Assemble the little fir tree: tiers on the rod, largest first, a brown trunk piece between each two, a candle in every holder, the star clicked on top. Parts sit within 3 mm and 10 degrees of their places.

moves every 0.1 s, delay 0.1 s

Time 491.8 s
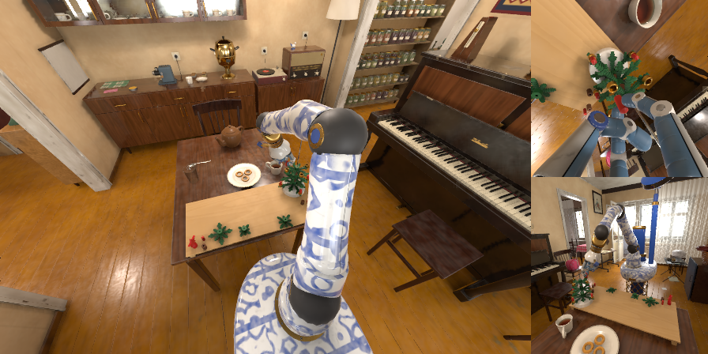C548 R523637396536591522577458548019t500528602i512505647m489504646e530547314 E482547

R501509500
R501513500
R501514500
R501511500
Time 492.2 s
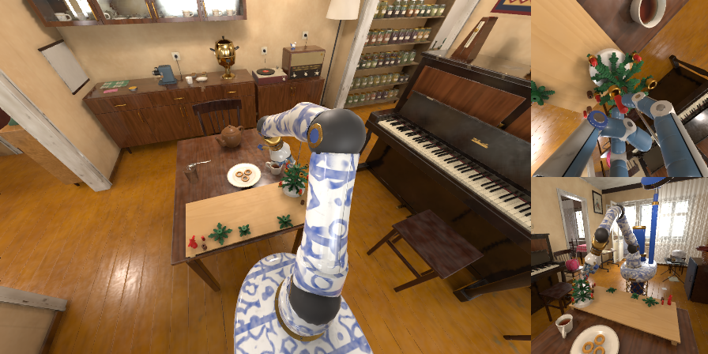C548 R523641396536591522577458548019t500528602i512505647m489504646e529547315 E482547

R500508499
R500507499
R500506500
R501504501
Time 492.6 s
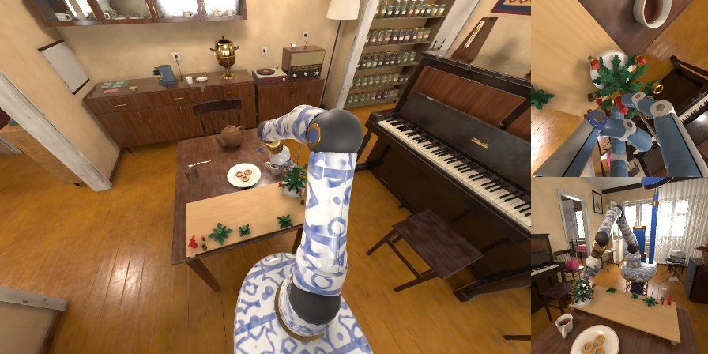C548 R523645396536591522577458548019t500528602i512505647m489504646e529548317 E482547

hold
R500500500
hold
Rt500500498i509505500m491505499
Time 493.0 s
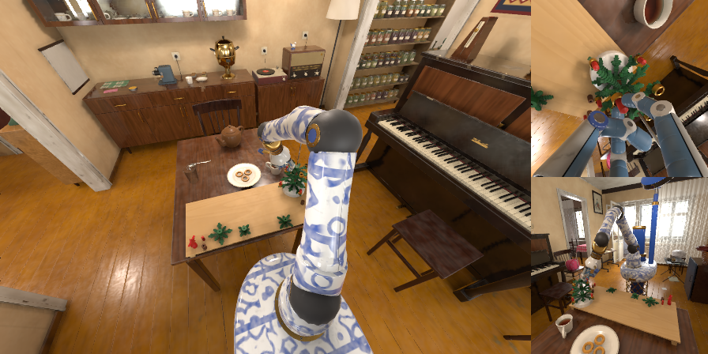C548 R523646396536591522577458548019t500528602i512505647m489504646e529549317 E482547

Rt500500499i508505499m492505499
Ri508504499m492505499
Rt500500501i507504500m492505500
Ri503502501m497503502
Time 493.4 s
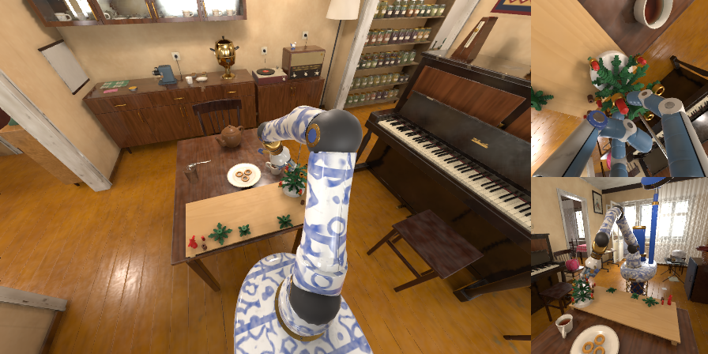C548 R523646396536591522577458548031t500528601i519510646m481508644e529549317 E482547

Rt500500501i500501501m499502502
Rm502501502
hold
Rm501500500
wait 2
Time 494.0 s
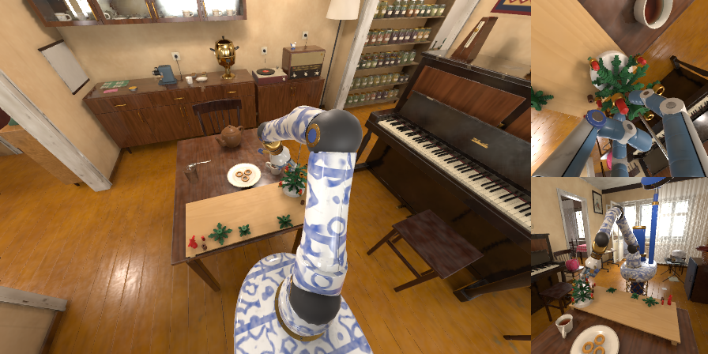C548 R523646396536591522577458548034t500529602i520511647m480511647e529549317 E482547

R496498497
R491495494
R484491490499500500500
R476489485499499501500
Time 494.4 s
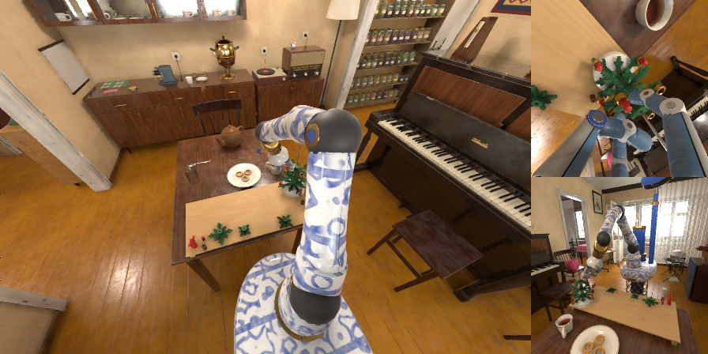C548 R521644394536591522577458548033t500528602i520511647m480511647e529548316 E482547

R467490478498498503500
R462493473496497505500
R459498470495495506500e496495490
R458503469495494507500
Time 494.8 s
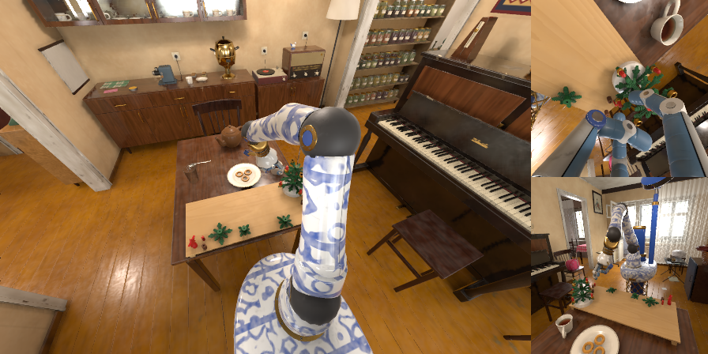C548 R506641385530593520577464552033t500528602i520511647m480511647e525545311 E482547

R459507469494494508500
R458509469493494508500
R459512469492494508500
R460514469492494509500
